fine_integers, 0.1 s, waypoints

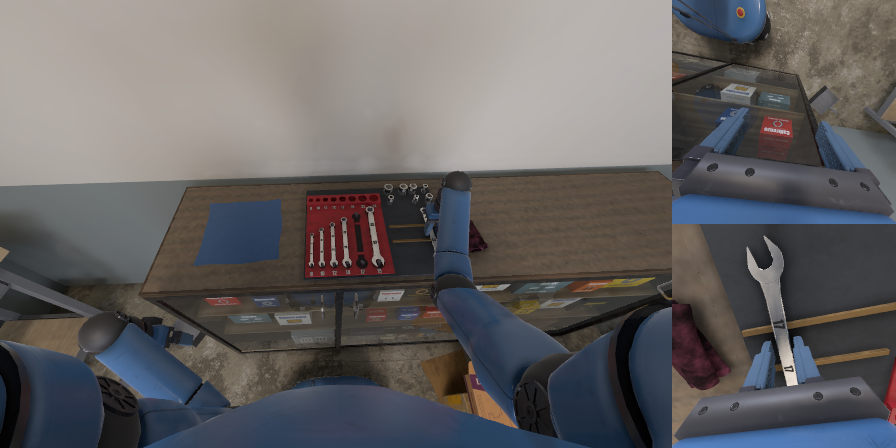R 599 -369 1030, 0 0 -100, 0 100 0, 28. L 278 449 1003, 12 0 -99, 0 100 0, 94. Base. Camera 104 -4 1743, 60 -3 -80, -5 -100 0
59919,-36947,102974,-50,-31373,42,2822,27780,44928,100330,52,30200,20,9400,0,0,0

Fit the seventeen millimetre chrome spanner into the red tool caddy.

59934,-36847,102341,117,-31454,70,22,27778,44936,100328,52,30200,19,9400,55,74,6
